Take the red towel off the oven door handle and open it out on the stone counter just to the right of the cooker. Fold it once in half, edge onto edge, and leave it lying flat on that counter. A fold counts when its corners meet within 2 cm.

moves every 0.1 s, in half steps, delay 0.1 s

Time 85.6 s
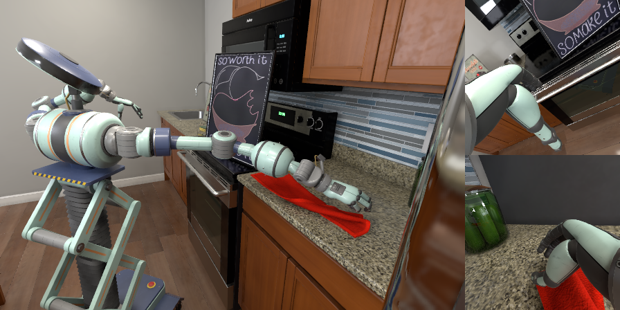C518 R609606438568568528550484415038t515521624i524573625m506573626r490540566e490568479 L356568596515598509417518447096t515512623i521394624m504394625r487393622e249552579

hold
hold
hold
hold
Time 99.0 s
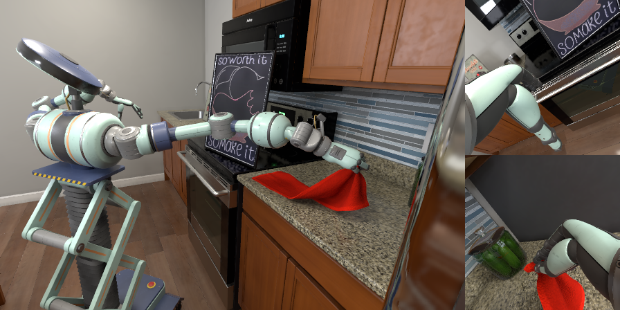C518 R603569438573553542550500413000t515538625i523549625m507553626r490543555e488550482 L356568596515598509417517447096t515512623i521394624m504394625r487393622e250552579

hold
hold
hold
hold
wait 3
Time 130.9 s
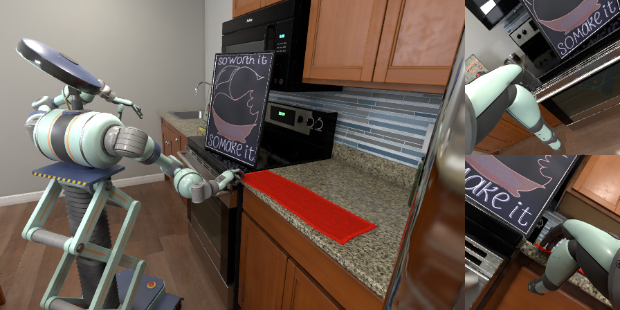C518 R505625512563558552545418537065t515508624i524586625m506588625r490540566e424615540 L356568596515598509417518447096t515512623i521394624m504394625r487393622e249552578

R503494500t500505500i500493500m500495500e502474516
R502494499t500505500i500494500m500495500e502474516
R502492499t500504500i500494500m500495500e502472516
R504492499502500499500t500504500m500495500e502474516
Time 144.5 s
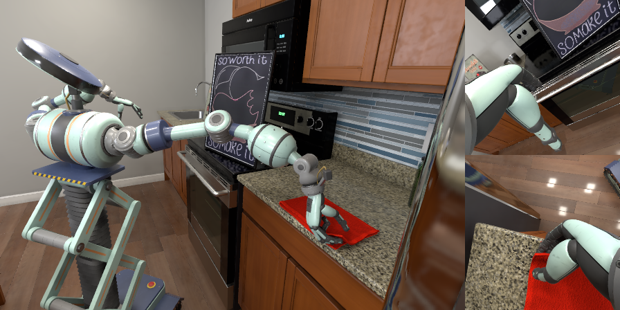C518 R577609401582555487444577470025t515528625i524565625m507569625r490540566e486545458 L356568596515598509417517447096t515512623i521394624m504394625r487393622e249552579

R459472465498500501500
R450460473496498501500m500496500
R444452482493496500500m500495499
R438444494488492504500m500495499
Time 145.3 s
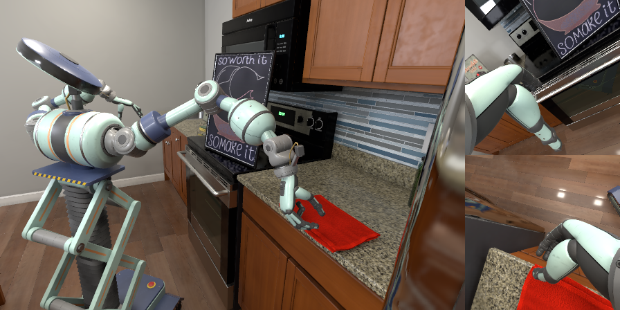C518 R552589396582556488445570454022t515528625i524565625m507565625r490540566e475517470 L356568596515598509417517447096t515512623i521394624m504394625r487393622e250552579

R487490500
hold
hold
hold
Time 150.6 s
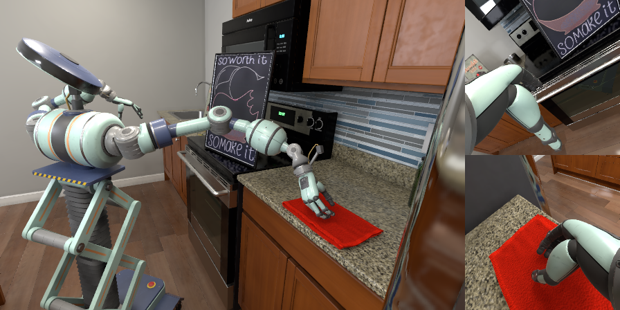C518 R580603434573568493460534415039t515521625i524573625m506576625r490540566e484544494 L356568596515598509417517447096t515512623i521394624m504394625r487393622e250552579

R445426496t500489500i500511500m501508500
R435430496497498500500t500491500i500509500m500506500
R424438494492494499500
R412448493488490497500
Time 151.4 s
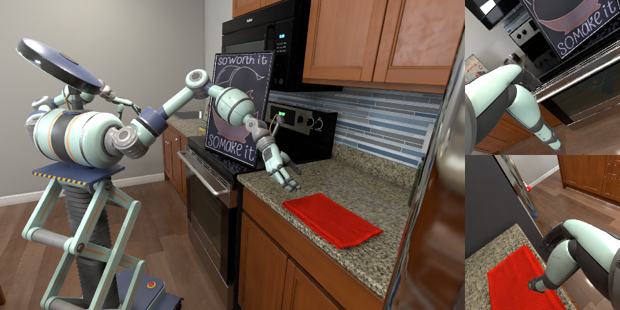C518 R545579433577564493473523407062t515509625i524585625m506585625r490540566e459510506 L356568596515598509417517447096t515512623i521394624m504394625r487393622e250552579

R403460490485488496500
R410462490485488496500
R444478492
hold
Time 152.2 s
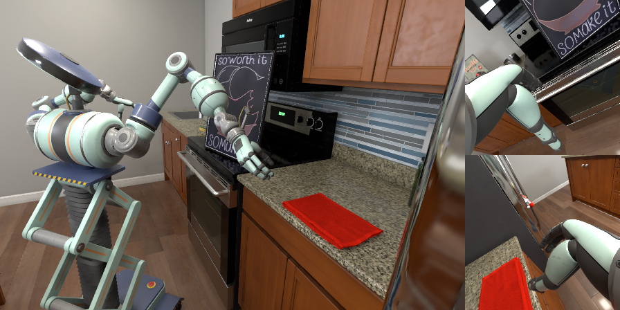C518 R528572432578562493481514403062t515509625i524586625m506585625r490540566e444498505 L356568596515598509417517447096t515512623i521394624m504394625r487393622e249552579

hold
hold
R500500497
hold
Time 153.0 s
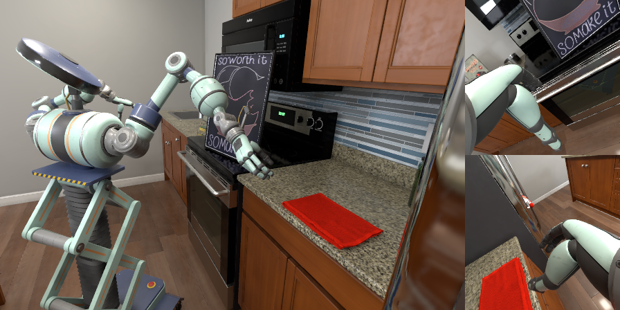C518 R527572431579562493481514403062t515509625i524586625m506585625r490540566e444498505 L356568596515598510417518447096t515512623i521394624m504394625r487393622e249552579

hold
hold
hold
hold
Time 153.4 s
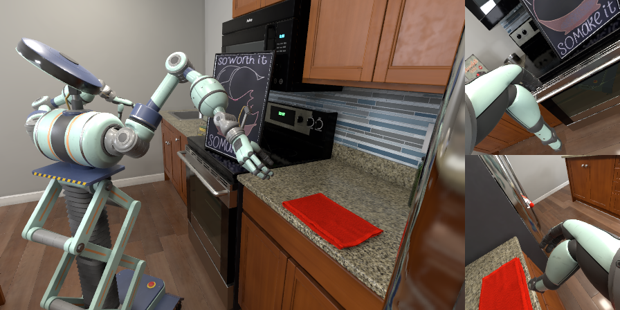C518 R527572431579562493481514403062t515509625i524586625m506585625r490540566e444498505 L356568596515598509417518447096t515512623i521394624m504394625r487393622e249552579

done
